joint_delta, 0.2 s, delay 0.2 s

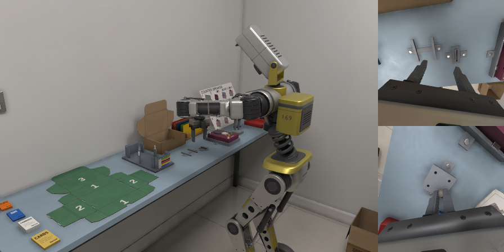R joints 74 62 -92 87 -97 73 -109, 458 -371 32, 0 0 -100, 70 71 0, 11. L joints 84 23 -97 92 -96 81 50, 448 62 82, 0 0 -100, -33 -94 0, 66. Torso joints 397. Base. Camera -586 1396 727, 61 -73 -32, -77 -64 0

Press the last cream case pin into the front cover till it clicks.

R538520519541512556505489 B500500500
